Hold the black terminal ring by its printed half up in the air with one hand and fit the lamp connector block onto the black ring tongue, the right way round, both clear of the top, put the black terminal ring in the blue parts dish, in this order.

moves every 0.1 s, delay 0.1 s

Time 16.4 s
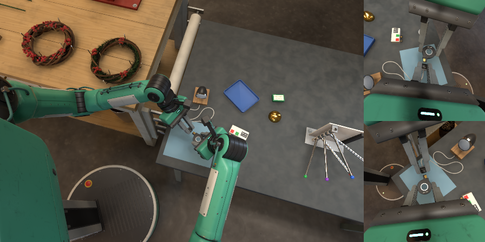C571 R516714308464587535570500572038e505686203 L508713316550577460438500422014e399715344

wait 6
L501501498500499500500
L502502497500498499500
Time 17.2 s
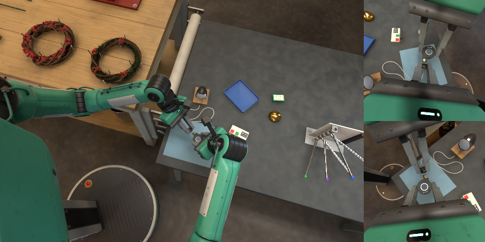C571 R516714308464587535570500572038e505686203 L508714316550577460438500421014e399715344

L502501497500498499500
L501499497
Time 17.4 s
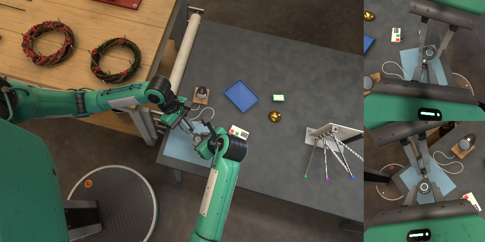C571 R516714308464587535570500572038e505686203 L509714316552576461439500421014e399716343

L501499497
L502499496
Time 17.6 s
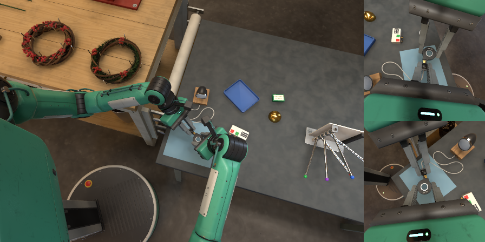C571 R516714308464587535570500572038e505686203 L509714315552576461439500420014e399716343

L503499496
L504499496
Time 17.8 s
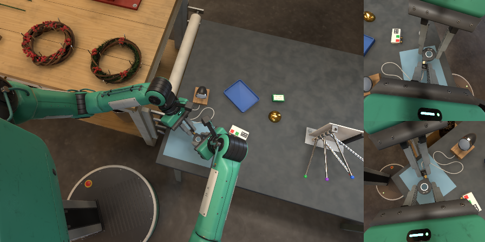C571 R516714308464587535570500572038e505686203 L510714315552576461440500420014e400716342

hold
hold
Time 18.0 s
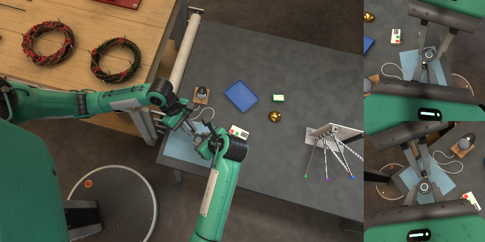C571 R516714307465587535570500571038e506686203 L510714315551577461439500420014e401716342

L500499498
hold
L501499497
L503499496499500499500
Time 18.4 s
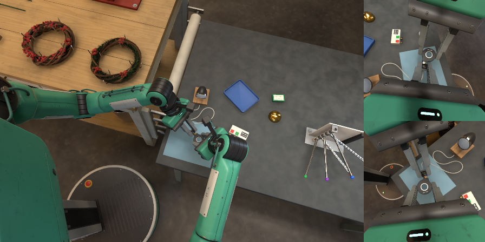C571 R516714307465587535570500571038e506686203 L510714314551577461440500420014e401716342

L505499495498500498500
L506499494
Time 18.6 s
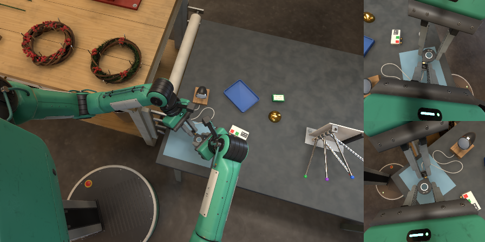C571 R517714307465587535570500571038e506686203 L511714314552576461440500420014e401716342

L506499493499500498500
L506499493
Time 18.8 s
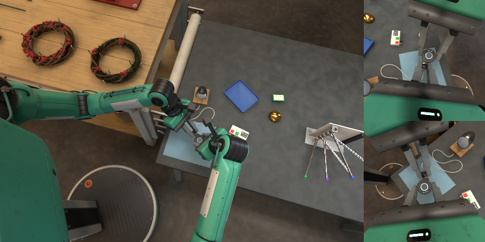C571 R517714307466587534571500571038e506686202 L512714313552576461440500420014e402716341

L505498493498500498500
R492499503501499502500 L505498494
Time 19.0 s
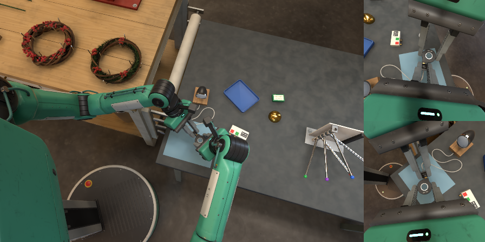C571 R518714307466588534571500571038e506685202 L512714313552576461440500420014e402716341

L503498495
L499499498500500499500
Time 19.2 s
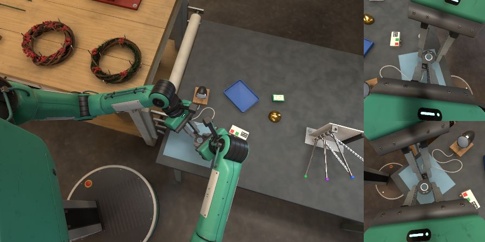C571 R517714307465587534571500571038e506686202 L513714313552575460440500420014e403716341

L497499501501500500500e499498505
L495499502
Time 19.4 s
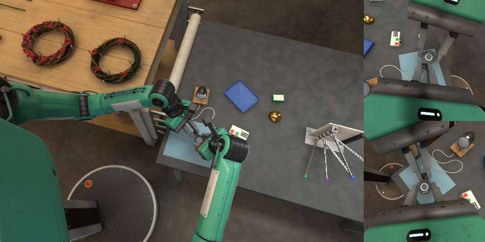C571 R516714307465587535570500571038e506686203 L512714313552576461440500420014e402716342

L495499502500500500500
hold
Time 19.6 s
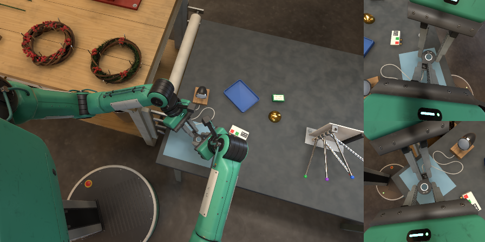C571 R516714308464587535570501571038e505686203 L511714314552576461440500420014e401716342

hold
hold
L500499500
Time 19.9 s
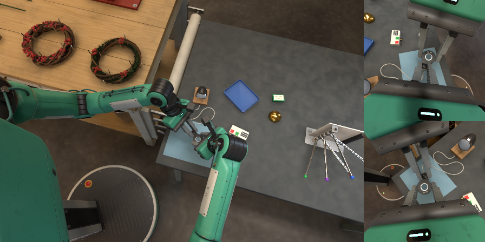C571 R516714308464586535570501571038e505686203 L511714314552576461440500420014e401716342

R500499499500500500524 L500499499
L500499499
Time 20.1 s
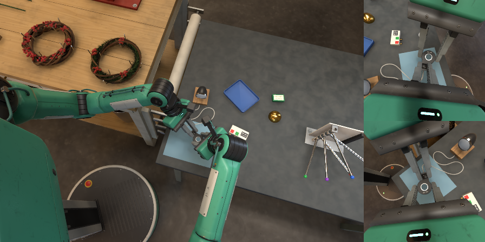C571 R516714308464586535570501571046e505686203 L511714314552576461440500420014e401716342

R499499499
hold
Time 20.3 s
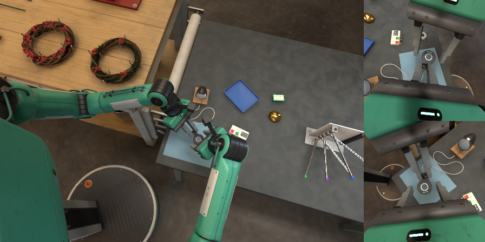C571 R516714308464586535570501571062e505686203 L511714314552576461440500420014e401716342

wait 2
R502491496
R506482491
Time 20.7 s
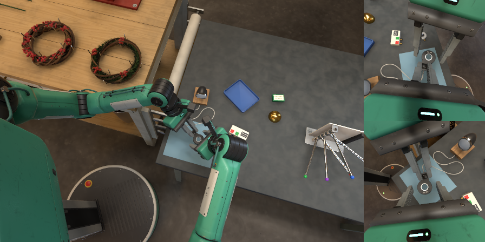C571 R516714308464586535570501571062e506685203 L511714314552576461440500420014e401716342

R509475484
R510472479 L501499500
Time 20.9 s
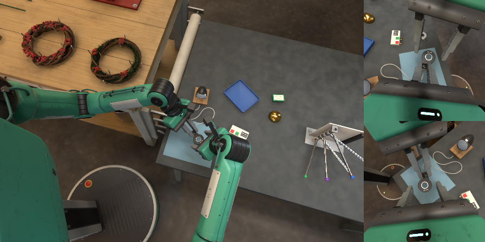C571 R518709305464586535570501571062e508683200 L511714314552576461440500420014e401716342

R509473475 L509499508
R505479474500500500507e504496483 L518499517
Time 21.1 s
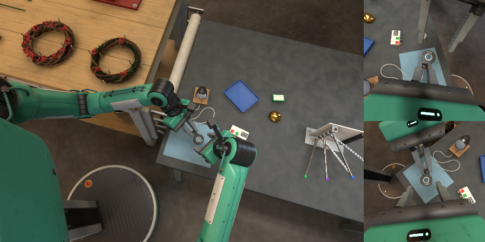C571 R520703300464586535570500571062e510681196 L512714314552576461440500420014e403715343

R503487476e501500484 L528499527501499500500
R501492481500500500520 L535499534
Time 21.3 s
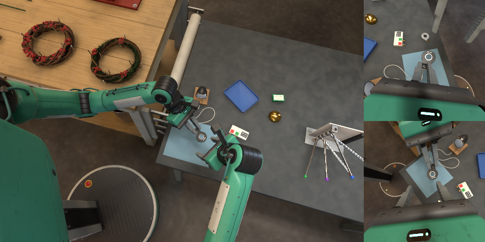C571 R521699295464587535570500571069e510681192 L517714319552576461440500420014e407713345

R500495490 L538499537500499500500
R499497497500500500520 L537499537500498500500
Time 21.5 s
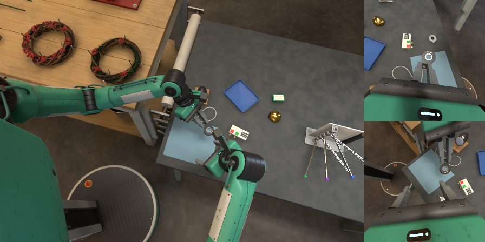C571 R521698291464587535570500571090e510681190 L525714327552576461440500420014e415710347

R499499500 L537499537
L537499537
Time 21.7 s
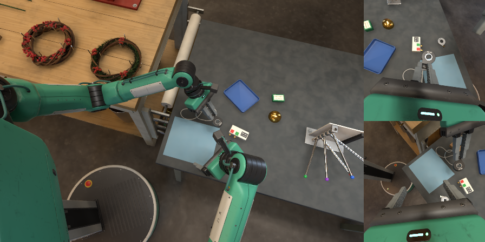C571 R521697291464586535570500571109e510681190 L534715335552576462441500419014e421706349

R499499499 L538498537501499500500
L538499537501498500500e535473511
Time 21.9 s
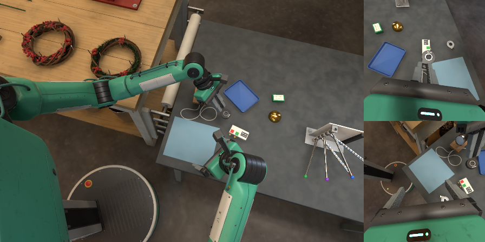C571 R522697291464587535570500571109e510681190 L542715343552576462441500419014e429701351

L537501536
L536505536
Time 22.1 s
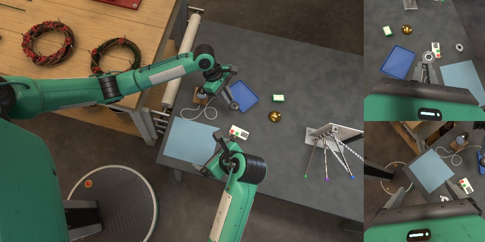C571 R522697291464587535570500571109e510681190 L551715351552577462442500419014e436695354

L533512533501498499500
L529521528
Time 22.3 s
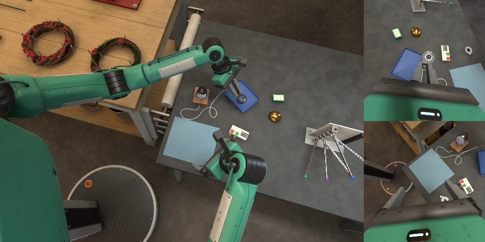C571 R522697291464587535570500571109e510681190 L559717359552576462442499419014e444688354

L519527519
L509528509501499500500
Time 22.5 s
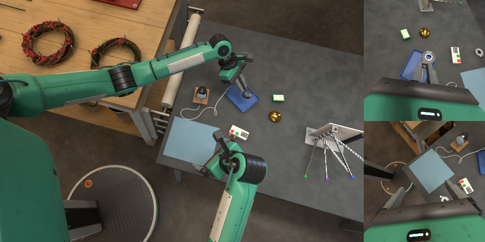C571 R522697291464587535570500571109e510681190 L565723365553576463443500418014e449683353

L502523503
L499516500
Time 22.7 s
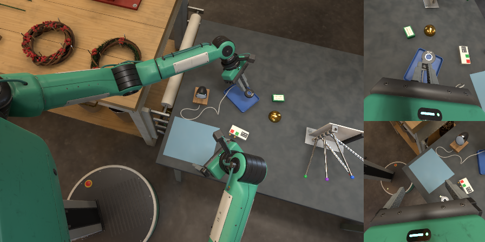C571 R522697291464587535570500571109e510681190 L567729367553577463443500418014e451683352

L498508499
hold
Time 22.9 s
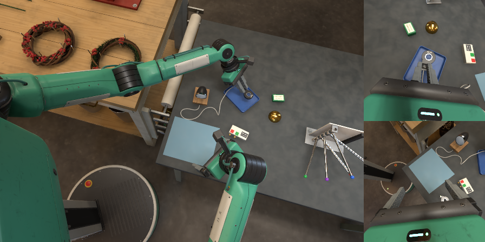C571 R521697291464587535570500571109e510681190 L566732367553577464443500418014e451683352

hold
hold
hold
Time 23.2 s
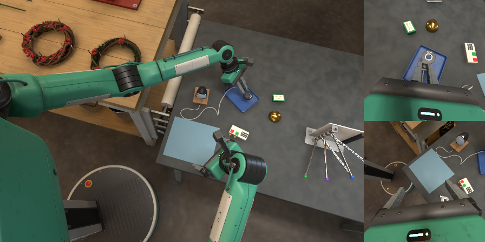C571 R521697291464587535570500571109e510681190 L566732367553577464443500418014e451683352

L498498499
hold
L498498499
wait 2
L498506499
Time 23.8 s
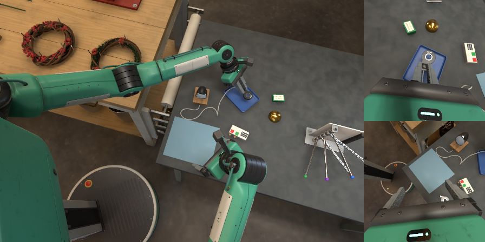C571 R521697291464587535570500571109e510681190 L566732367553577464443500418014e451683352

L497513499
L497513499
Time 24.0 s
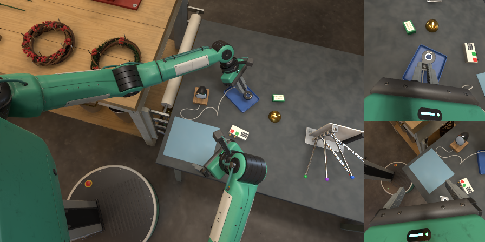C571 R521697291464587535570500571109e510681190 L566735367553577464443500418014e451683351

L498509500
L499506499
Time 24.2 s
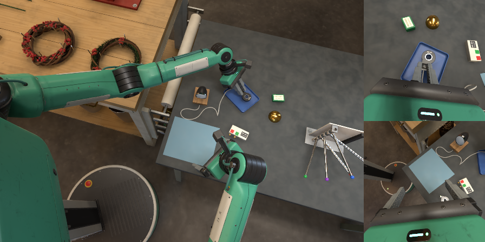C571 R522697291464587535570500571109e510681190 L566738367553577464443500418014e451683351

L499504499
hold
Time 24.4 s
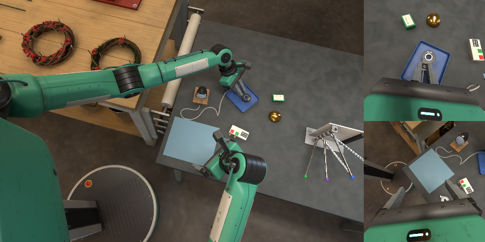C571 R521697291464587535570500571109e510681190 L566739366553577464443500418014e452683351

L498499499
hold
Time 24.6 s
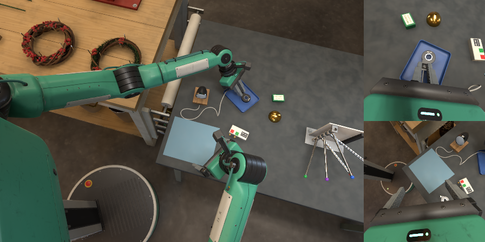C571 R521697291464587535570500571109e510681190 L566739367553577464443500418014e452683350

hold
hold
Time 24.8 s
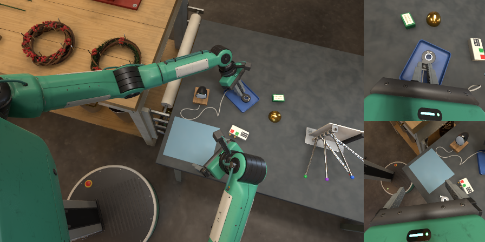C571 R521697291464587535570500571109e510681190 L566740367553577464443500418014e452683350

L499501499
L499503499
hold
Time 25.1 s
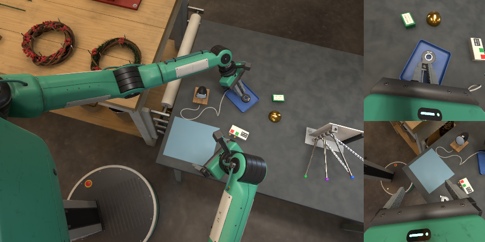C571 R521697291464587535570500571109e510681190 L566740367553577464443500418014e452682350

L498501499
hold
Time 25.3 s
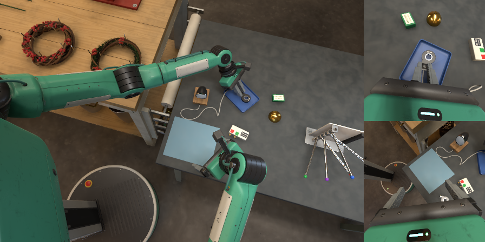C571 R521697291464587535570500571109e510681190 L566740367553576464443500418014e452682350

hold
L498500499
L498499499500500501511
hold
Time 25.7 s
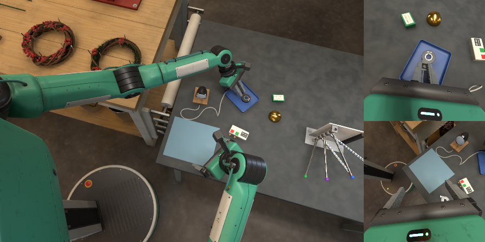C571 R522697291464587535570500571109e510681190 L566740367553577464443500418020e452682350

hold
hold
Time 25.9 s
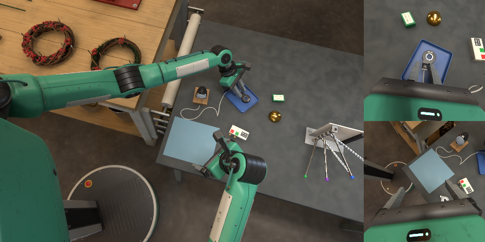C571 R521697291464587535570500571109e510681190 L566740367553577464443500418025e452682350

L498497499
L496488500
L494476501
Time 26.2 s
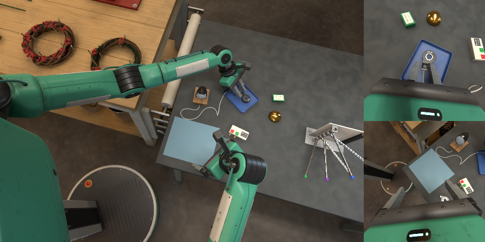C571 R522697291464587535570500571109e510681190 L566738367553577464444500417025e451683351

L488465505
L483458509500500499540
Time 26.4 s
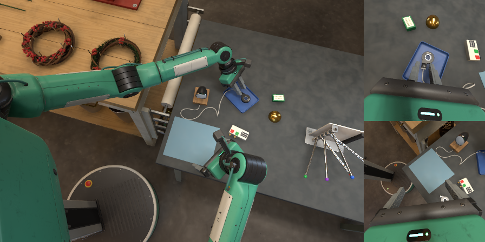C571 R522697291464586535570500571109e510681190 L564731368553577464444500417025e448685353

L480460511500500500540e485501517
L481465511500500500540e488498517
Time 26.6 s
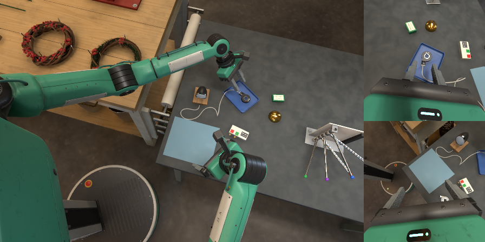C571 R521697291464587535570500571109e510681190 L559722371553577464444501417061e444686357

L484473510499501500540
L488480507499501500530
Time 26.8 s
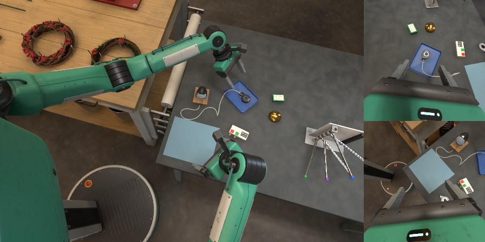C571 R521697291464587535570500571109e510681190 L556717373553577464444500417100e441686360

L493488503
hold
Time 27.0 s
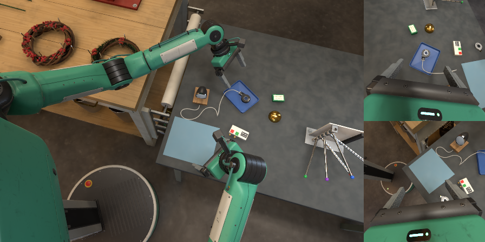C571 R521697291464587535570500571109e510681190 L554714374553577464443500418110e440686361

hold
hold
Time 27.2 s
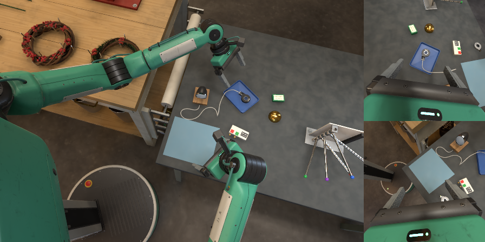C571 R521697291464587535570500571109e510681190 L554714374553577464443500418110e440686361

hold
hold
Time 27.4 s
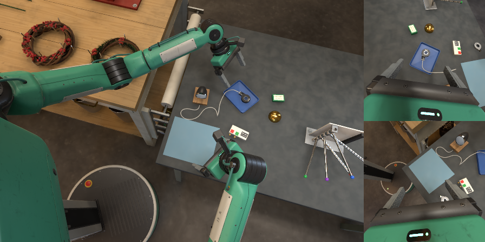C571 R521697291464587535570500571109e510681190 L554714374553577463443500418110e440686361

hold
hold
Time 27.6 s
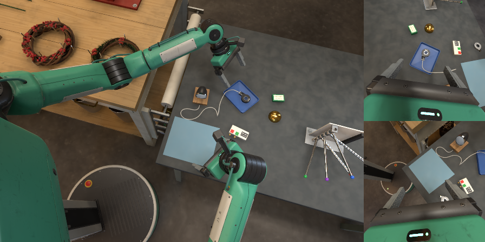C571 R521697291464587535570500571109e510681190 L554714374553577463443500418110e440686361

hold
hold
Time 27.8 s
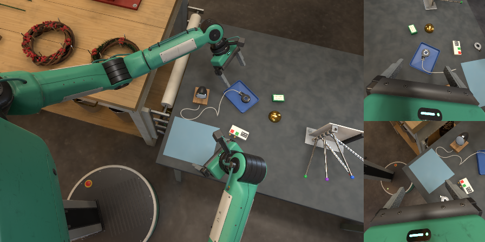C571 R521697291464587535570500571109e510681190 L554714374553577463443500418110e440686361

done
